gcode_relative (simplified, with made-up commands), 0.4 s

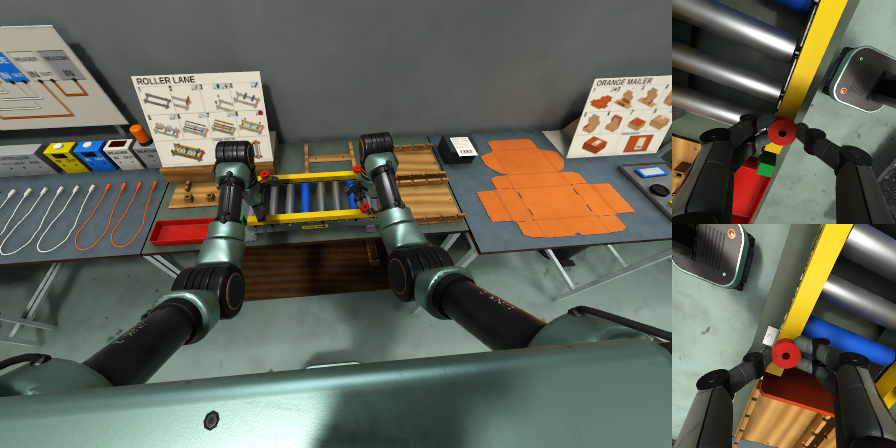R 602 -141 101, -1 0 -100, 91 42 -1, 20, tips 0 -18 144, 12 18 146, -12 19 146. L 603 194 101, 0 0 -100, -95 -30 0, 20, tips 0 19 144, 12 -17 146, -12 -19 146. Base. Camera 126 -6 731, 55 -5 -83, -8 -100 0

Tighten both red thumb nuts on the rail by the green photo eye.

T1 G91 G1 X0.1 Y1.4 Z-0.1 A0.1 B-0.2 C-47.0 S4.9
T2 G91 G1 X-0.5 Y1.1 Z-0.2 A-0.3 B0.4 C-47.0 S5.4
